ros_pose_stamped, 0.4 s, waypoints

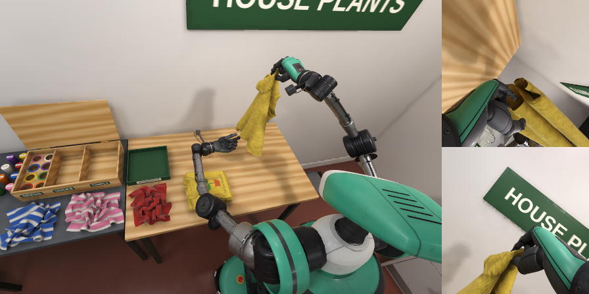R 618 23 566, 66 12 -74, 73 13 68, 0, tips 12 41 122, 17 54 124, 7 45 63, -10 43 56, -22 41 51. L 628 111 218, -14 -76 64, -28 65 71, 29, tips 15 -16 124, 15 -77 125, 6 -43 75, -10 -40 66, -21 -39 59. Base. Camera -17 449 971, 60 -24 -76, -25 -96 10
right_pose: {position: {x: 0.6176, y: 0.0225, z: 0.5663}, orientation: {x: 0.597, y: 0.716, z: 0.278, w: 0.233}}
right_gripper: {position: 0.0000}
right_thumb: {thumb_x: 0.0122, thumb_y: 0.0409, thumb_z: 0.1224}
right_index: {index_x: 0.0172, index_y: 0.0541, index_z: 0.1243}
right_middle: {middle_x: 0.0069, middle_y: 0.0453, middle_z: 0.0627}
right_ring: {ring_x: -0.0101, ring_y: 0.0433, ring_z: 0.0558}
right_little: {little_x: -0.0217, little_y: 0.0413, little_z: 0.0513}
left_pose: {position: {x: 0.6281, y: 0.1113, z: 0.2180}, orientation: {x: 0.406, y: -0.122, z: 0.102, w: 0.900}}
left_gripper: {position: 0.0291}
left_thumb: {thumb_x: 0.0151, thumb_y: -0.0163, thumb_z: 0.1242}
left_index: {index_x: 0.0150, index_y: -0.0773, index_z: 0.1254}
left_middle: {middle_x: 0.0063, middle_y: -0.0434, middle_z: 0.0746}
left_ring: {ring_x: -0.0099, ring_y: -0.0404, ring_z: 0.0658}
left_little: {little_x: -0.0210, little_y: -0.0387, little_z: 0.0594}
base: {forward: 0.0000, left: 0.0000, turn_left: 0.000}

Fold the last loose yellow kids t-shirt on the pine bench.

right_pose: {position: {x: 0.6175, y: 0.0225, z: 0.5665}, orientation: {x: 0.597, y: 0.716, z: 0.278, w: 0.233}}
right_thumb: {thumb_x: 0.0188, thumb_y: 0.0689, thumb_z: 0.1084}
right_index: {index_x: 0.0220, index_y: 0.0263, index_z: 0.1087}
right_middle: {middle_x: 0.0069, middle_y: 0.0454, middle_z: 0.0627}
right_ring: {ring_x: -0.0104, ring_y: 0.0432, ring_z: 0.0558}
right_little: {little_x: -0.0213, little_y: 0.0413, little_z: 0.0514}
left_pose: {position: {x: 0.6256, y: 0.0909, z: 0.2337}, orientation: {x: 0.406, y: -0.122, z: 0.102, w: 0.900}}
left_thumb: {thumb_x: 0.0152, thumb_y: -0.0162, thumb_z: 0.1242}
left_middle: {middle_x: 0.0063, middle_y: -0.0435, middle_z: 0.0748}
left_ring: {ring_x: -0.0100, ring_y: -0.0404, ring_z: 0.0655}
left_little: {little_x: -0.0207, little_y: -0.0387, little_z: 0.0596}
base: {forward: 0.0000, left: -0.0001, turn_left: 0.000}
